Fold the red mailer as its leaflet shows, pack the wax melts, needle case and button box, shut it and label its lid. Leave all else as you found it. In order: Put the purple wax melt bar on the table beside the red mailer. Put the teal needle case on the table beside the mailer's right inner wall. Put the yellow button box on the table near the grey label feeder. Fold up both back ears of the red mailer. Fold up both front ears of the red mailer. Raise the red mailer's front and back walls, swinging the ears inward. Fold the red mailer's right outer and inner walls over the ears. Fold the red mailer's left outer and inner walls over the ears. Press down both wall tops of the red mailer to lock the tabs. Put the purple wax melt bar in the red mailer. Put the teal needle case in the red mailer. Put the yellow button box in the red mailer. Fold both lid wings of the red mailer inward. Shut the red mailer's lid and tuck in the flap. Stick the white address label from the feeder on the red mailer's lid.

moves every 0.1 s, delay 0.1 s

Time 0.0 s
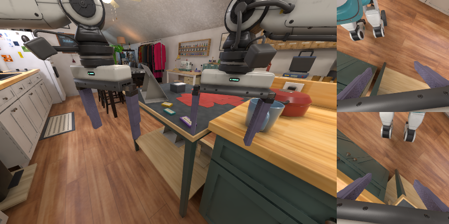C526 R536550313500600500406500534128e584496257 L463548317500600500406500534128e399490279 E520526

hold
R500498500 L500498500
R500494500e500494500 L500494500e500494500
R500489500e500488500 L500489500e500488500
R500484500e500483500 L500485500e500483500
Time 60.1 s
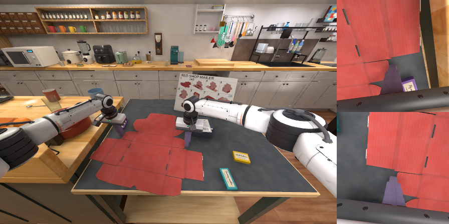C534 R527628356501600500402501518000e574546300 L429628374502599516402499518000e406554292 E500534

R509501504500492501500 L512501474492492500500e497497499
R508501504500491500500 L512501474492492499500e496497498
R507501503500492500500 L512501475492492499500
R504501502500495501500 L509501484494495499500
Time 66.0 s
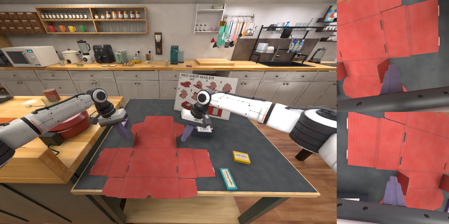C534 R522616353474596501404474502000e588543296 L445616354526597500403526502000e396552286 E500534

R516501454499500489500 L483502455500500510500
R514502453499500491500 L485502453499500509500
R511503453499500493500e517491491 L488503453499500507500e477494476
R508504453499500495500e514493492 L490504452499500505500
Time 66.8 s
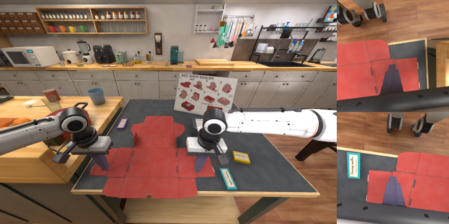C534 R532619313497600501400497502000e604536288 L433619314502600501400502502000e375549264 E500534

R502521480499500499500 L497521480499500501500
R500517493 L499517494
R500510499 L500510500
R500503500
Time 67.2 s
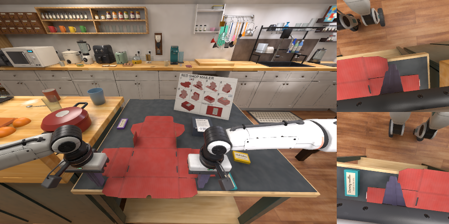C534 R533627303500600500400500502000e604540288 L431627305500600501400500501000e372551259 E500534

hold
hold
R499502499 L502502500
R498503498 L504504501500501500500
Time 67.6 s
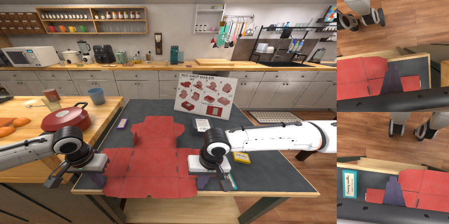C534 R533628303500600500400500502000e604540288 L431627305500600500400500502000e372551259 E500534

R497502499 L504503500
R497501500 L503501500
R497501500 L503500500
R496499500 L503499500
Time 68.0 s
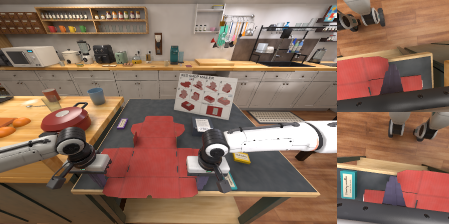C534 R533628302500600500400500502000e603541288 L433628305500600500400500502000e373552260 E500534

R495493500 L504493500
R494485501 L506485500
R491479500 L509479500
R491480500 L510479500
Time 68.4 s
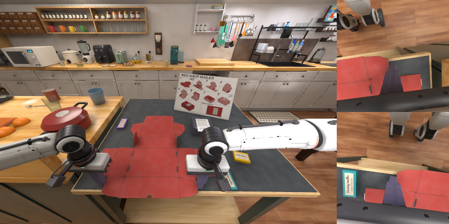C534 R532625302501600500400501502000e603539289 L433625305499600500400499502000e373551261 E500534

R500495500 L500495500
R510512500 L489513500
R510520499 L489520500
R504519500e501506500 L497519500
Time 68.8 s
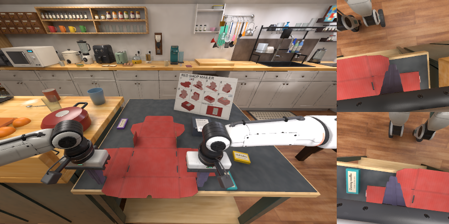C534 R533623302500600500400500502000e604538288 L432623305500600500400500502000e372550260 E500534

R497512501 L504511501
R492502501500500501500 L507502500500500499500
R491493500500501507500 L507492500500500493500
R492486500500501514500 L508486499500500486500
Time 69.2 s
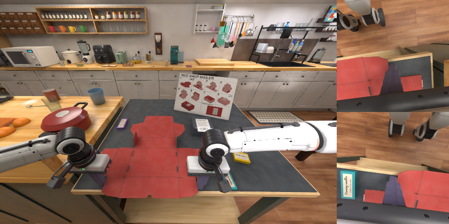C534 R532628302499600500400499502000e604541288 L433628305500600500400500502000e373552260 E500534

R489483500501500518500 L512484499500500483500
R486485500501500518500 L515486499499501482500
R482486500500500518500 L519487499499501482500
R476487501500500517500 L524488499500501483500
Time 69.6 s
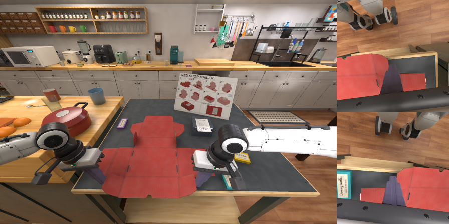C534 R529622303477597501403477503000e614542279 L436622305523597499403523502000e368549252 E500534

R469489501501500512500 L531489499500500488500
R464489501501500506500 L535489500500500494500
R462497501e474499524 L538498499e510504523
R463508501e472503524 L537508499500500499500
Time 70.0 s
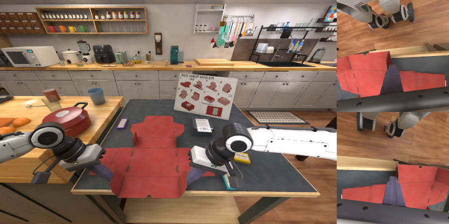C534 R516617303460592501408460502000e614544280 L449617305540592499408540502000e369550252 E500534

R471516501e476509518 L530515500
R479520501e481512512 L522519500
R487519500e488510507 L513519499
R492515500e493506504 L508515499
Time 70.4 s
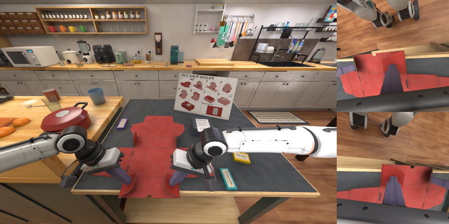C534 R503623303460592501408460502000e603547288 L462623304540592499408540502000e374554262 E500534

R496508500e498505501 L504509500
Re500503500
hold
hold
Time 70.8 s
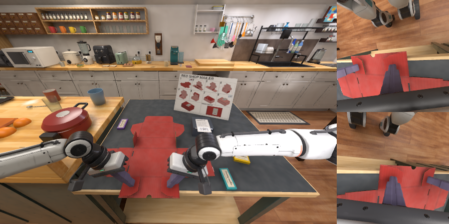C534 R501626304460592501408460502000e601549290 L464626305540592499408540502000e375556263 E500534

hold
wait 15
R514484500 L486485500
R532468500500499500500 L469469502500500501500
R543471499501496493500 L458473506502500508500
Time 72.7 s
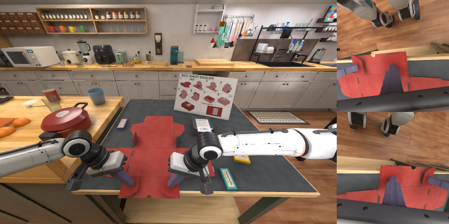C534 R504623303460592501408460503000e603547288 L462624304540592499408540502000e374554261 E500534

R544483499502491485500 L456488513503500516500
R531485502504481485500e497477502 L470497535507498517500
R516482503506471489500e491480506 L489499553512497515540
R507482503506467491500e486484509 L504500557515498515540
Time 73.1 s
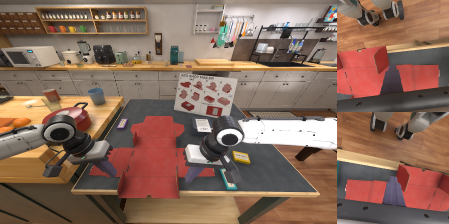C534 R520614303475597500404475486000e609538284 L445617312523597506403523503000e372549260 E500534

R502485503506467492540e484488510 L515502552516498514540
R497489503505467493540e482490511 L529508538515498510540
R493494502504467494540e479492512 L538513523513499507540
R489498502503467494540 L534514511509500504540
